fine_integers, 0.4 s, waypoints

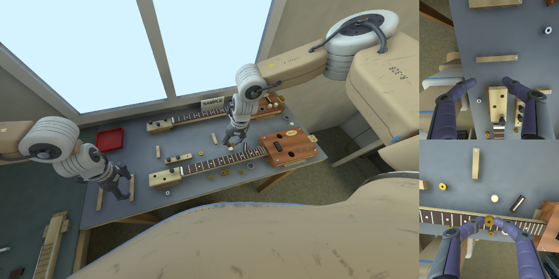R 365 -196 115, 1 0 -100, 10 -99 0, 14, tips 0 -16 146, 0 15 146. L 296 252 102, 0 0 -100, 100 0 0, 47, tips 0 32 146, 0 -32 146. Base. Head -14 57. Camera 84 -16 647, 52 -13 -84, -25 -97 0
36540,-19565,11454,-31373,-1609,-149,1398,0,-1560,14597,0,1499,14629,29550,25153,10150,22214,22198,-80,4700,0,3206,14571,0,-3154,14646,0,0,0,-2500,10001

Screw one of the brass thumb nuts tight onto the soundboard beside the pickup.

38189,-29275,12454,-31349,-1599,25,27,0,-1116,14490,0,808,14437,29560,25052,10174,22226,22209,35,4748,0,3248,14544,0,-3226,14639,9,-36,-13,-2489,9997
